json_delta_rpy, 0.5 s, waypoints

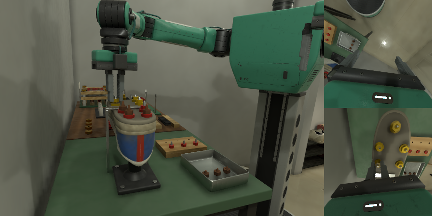R 712 -182 193, 1 0 -100, -98 18 -1, 15. L 474 252 295, -1 0 -100, 0 100 0, 110. Camera 1001 299 286, -68 -70 -21, -72 69 4

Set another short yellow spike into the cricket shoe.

{"right": {"position": {"x": -0.8, "y": 1.4, "z": 2.5}, "rotation": {"roll": 0.3, "pitch": 0.2, "yaw": -4.8}, "grip": 0.27}, "left": {"position": {"x": -0.6, "y": 0.9, "z": 0.1}, "rotation": {"roll": 0.0, "pitch": -0.3, "yaw": 0.0}}}
